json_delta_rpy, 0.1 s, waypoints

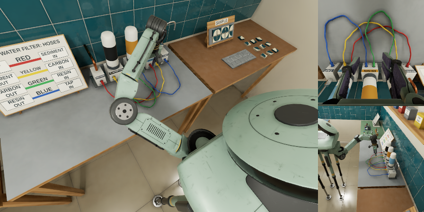R 727 -41 1053, 18 0 -98, -2 100 0, 60. Base. Camera 195 289 1616, 42 -36 -83, -52 -84 11

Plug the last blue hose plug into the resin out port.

{"arm": {"position": {"x": -32.6, "y": 9.7, "z": 37.3}, "rotation": {"roll": 0.0, "pitch": 0.4, "yaw": 0.0}}, "base": {"forward": 0.0, "left": -0.1, "turn_left": 0.0}}
